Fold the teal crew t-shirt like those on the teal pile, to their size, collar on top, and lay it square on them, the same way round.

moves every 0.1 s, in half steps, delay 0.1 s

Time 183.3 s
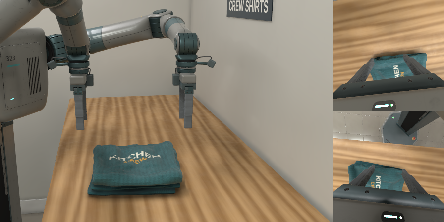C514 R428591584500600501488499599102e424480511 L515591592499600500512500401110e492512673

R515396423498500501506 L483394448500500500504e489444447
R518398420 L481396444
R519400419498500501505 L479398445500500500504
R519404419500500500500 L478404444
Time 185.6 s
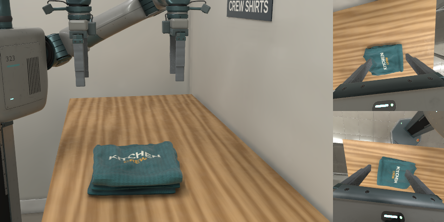C514 R438549549500600501488499599128e392474478 L507549567499600500512500401126e485491650

done
